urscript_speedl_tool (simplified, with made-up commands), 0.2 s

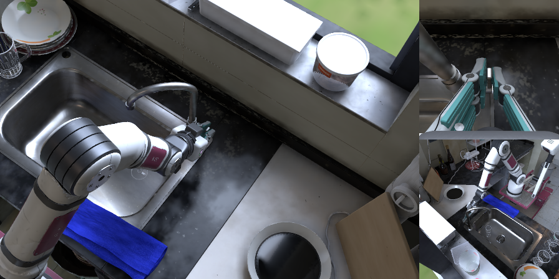R 75 1193 669, 44 64 63, 82 0 -57, 8. Camera 1438, 6 88 48, 100 -7 0

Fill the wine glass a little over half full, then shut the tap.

speedl(in_tool([-0.012, 0.009, -0.015, 0.03, 0.50, -0.02]), a=5)
rq_move(255)
